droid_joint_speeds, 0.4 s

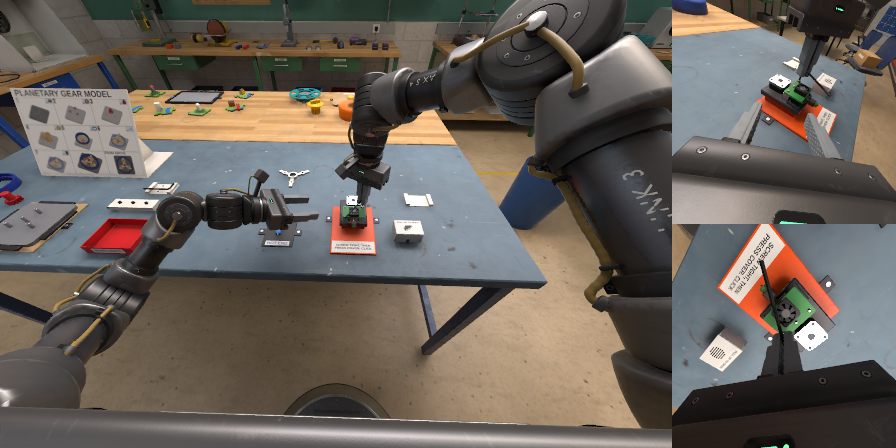R joints 118 -5 -138 72 -47 40 -155, 613 -60 99, 0 0 -100, 54 84 0, 3. L joints 40 34 -31 111 -54 -11 -117, 574 88 101, 44 -83 -34, -89 -46 0, 60. Torso joints 727. Base. Head 1 48. Camera 129 3 522, 68 2 -74, 3 -100 0

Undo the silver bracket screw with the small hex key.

[-0.01, 0.00, 0.02, 0.00, -0.03, -0.01, 0.09, 1.00, 0.00, 0.00, 0.00, 0.00, 0.00, 0.00, 0.00, 0.45, 0.000, 0.000, 0.000, 0.000, 0.00, 0.00]
